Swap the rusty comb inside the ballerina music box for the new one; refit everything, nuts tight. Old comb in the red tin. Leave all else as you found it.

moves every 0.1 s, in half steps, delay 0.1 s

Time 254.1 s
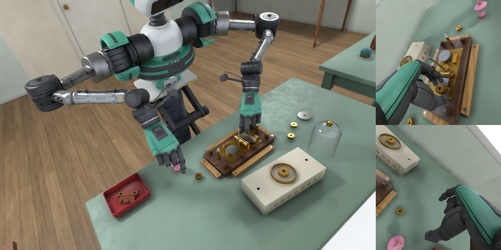C539 R467629366500600500557500418054t515500625i515594625m506543574r490540566l478539560e369579407 L529650417500600501517499598027t515474625i524432626m507432625r490460564l478460558e573593517

L500500500499394498500
L502500499499388498500
L502500499500386500500l500501501e466522417
L500500500500386500500
L500498503502418499500
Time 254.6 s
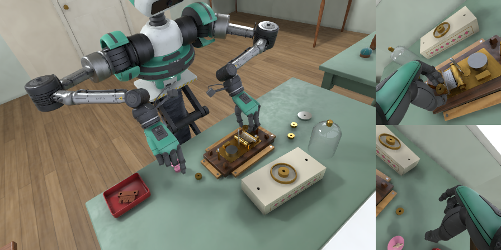C539 R467629366500600500557500418054t515500625i515594625m506543574r490540566l478539560e369579407 L530650417499600499429500571027t515474625i524432626m507432625r490460566l479461560e568599504

L498500504503462498500
L500500503503490498500
hold
Lt500497500i500503500m500501500
Lt500493500i500507500m500505500
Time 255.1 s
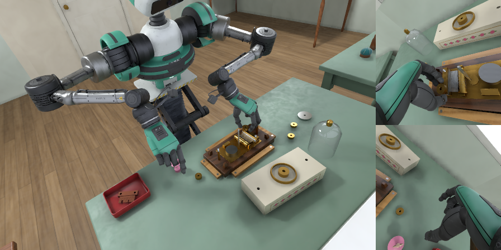C539 R467629366500600500557500418054t515500625i515594625m506543574r490540566l478539560e369579407 L530650417500600500413500549027t515474625i524432626m507432625r490460566l479461560e563601495

L500500500500504500500
Lt500497500i500507500m500505500
L500500500500506500500t500500499i499502499m500506500
L500502500t501493498i499505498m500502499
L500502500500506500500t501485496i498507497m499504497r500499498l500499498
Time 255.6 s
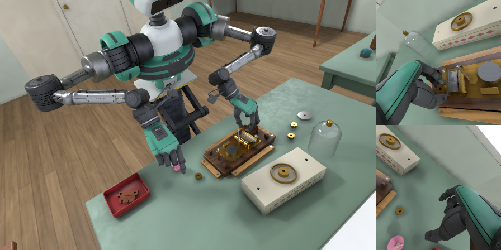C539 R467629366500600500557500418054t515500625i515594625m506543574r490540566l478539560e369579407 L530650417501600500414501552019t515472625i524438626m507438626r490460566l479461560e564601496

L498500501500534500500t502482495i499509497m499505497r500500497l501500497
L500500500500574500500t501485496i499508498m500505498r500500497l501499497e534478559
L500500500500600500500t501485496r500500497l501499497
L500500500501608502500t502484496i498509498m500506498r500500497
L500500500501608502500t502482494i498510497m500507497r500500497l500500498
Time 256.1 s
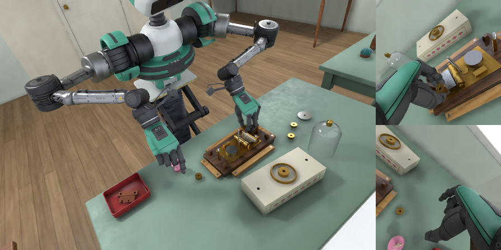C539 R467629366500600500557500418054t515500625i515594625m506543574r490540566l478539560e369579407 L529650417501600500453500588016t515469625i525439626m506438625r490460562l479460556e569598506

L500500500500606503500t502481494m500508497r500500497l500500498e517472552
L500500500498602501500l500500498
L499500498498594501500r500499497l500499498
L497500500498588501500l500499498
L497500500500588503500
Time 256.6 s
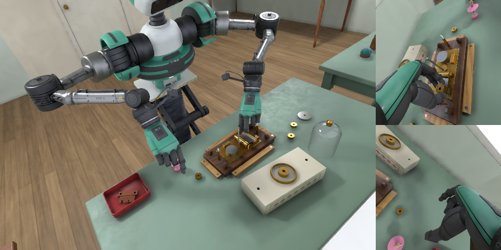C539 R467629366500600500557500418054t515500625i515594625m506543574r490540566l478539560e369579407 L530650417501600500540500592015t514469625i525439626m506438625r491459558l479459553e573593516

L497500500501590502500r499499499l500499499e488512459
L497500500500598500500
L496500501500604500500
L496500501500608500500i497510496r500499499
L496500501500610500500e454502407
